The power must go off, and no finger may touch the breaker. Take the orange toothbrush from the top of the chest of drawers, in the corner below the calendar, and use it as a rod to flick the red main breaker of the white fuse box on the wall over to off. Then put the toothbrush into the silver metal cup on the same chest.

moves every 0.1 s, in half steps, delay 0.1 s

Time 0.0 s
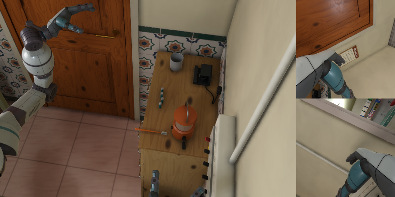C556 R526741342538482591591491460119t521486652i530630654m506630655e458867291 L435749527596485478479508403119t521513652i530370654m506370654e361874522

hold
L504506498503500501500t500497501i500503501m500504500
L509516495508502498500t500493501i500507501m500507500
L518532491515506499500t500490501i500510501m500510500
L527546486521508498500t500489500i500511500m500511500
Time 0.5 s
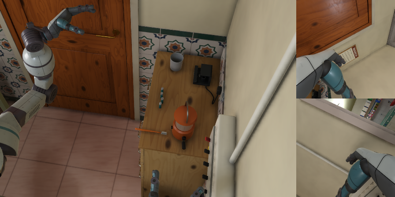C556 R526741342538482591591491460119t521486652i530630654m506630655e458867291 L436751526596485476478511403113t522509653i530376655m506375654e361876521

L535560480528508497500t500490500i500510500m500511500
L540572477534508496500t500489500i500510500m500511500
L542580473538508498500t500489500i500510500m500511500
L542584469540504499500t500488500i500511500m500511500
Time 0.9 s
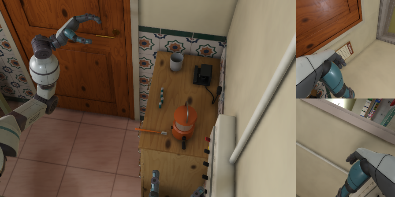C556 R526741343538482591591491460119t521486652i530630654m506630655e458867291 L442762522594489469473528408090t522497653i530387655m506387654e360890512

L541584467540502499500t500489500i500511500m500512500
L541584465539498502500t500489500i500511500m500512500
L537582467539496505500t500490500i500511500m500512500
L534582466538494507500t500491500i500511500m500511500
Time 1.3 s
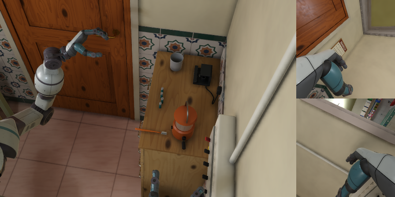C556 R526741342538482591591491460119t521486652i530630654m506630655e458867291 L451781515594500467472555421059t522482653i530402655m506403655e353903502

L533580465537494510500t500491500i500511500m500511500
L533580465539496514500t500491500i500506500m500505500
L532578465538498516500t500501500i500502500m500501500
L530578466538500516500t500495499i500506499m500503499
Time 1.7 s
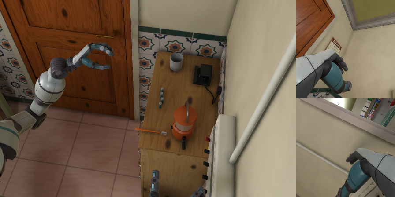C556 R526741342538482591591491460119t521486652i530630654m506630655e458867291 L458798508595515472470572437037t522472653i530414655m506414655e341908498

L528576467536502517500t499500500i500502500m500502500
L529576469534506518500t500496500
L528572472533510519500t500497500i500501500
L528570472533514521500t501490498i500506498m500503499
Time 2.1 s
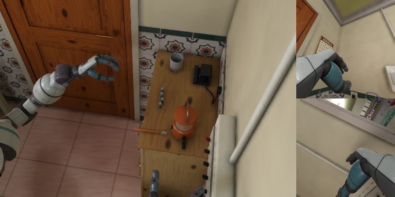C556 R526741342538482591591491460119t521486652i530630654m506630655e458867291 L463814502592532476460581457034t521470653i530416655m506415654e328905502

L526566473533516519500t500501500i500500499m500501500
L525564475530520518500t500501500i500498500m500499500
L525560478529524516500m500498500
L524556481529526516500i500498501m500499500
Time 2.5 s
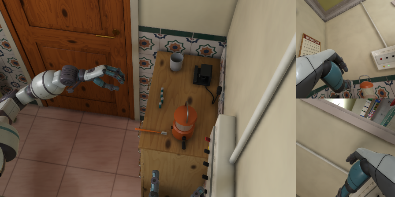C556 R526741342538482591591491460119t521486652i530630654m506630655e458867291 L468828497584549475446582480031t522468653i530417654m506416654e316891512

L522554482526528516500
L523554483525528514500e498406548
L522552486524530512500e520446530
L522550486524530512500e538480516
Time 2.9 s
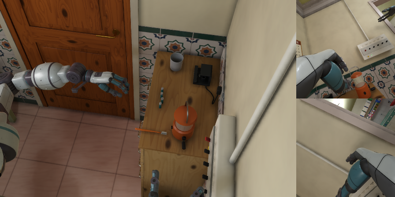C556 R526741342538482591591491460119t521486652i530630654m506630655e458867291 L472840493573562470437577506032t522468653i530416655m506415654e311868525

L520544487523532510500e547494512
L518544486524534508500
L516544487523534506500
L516542487523534506500
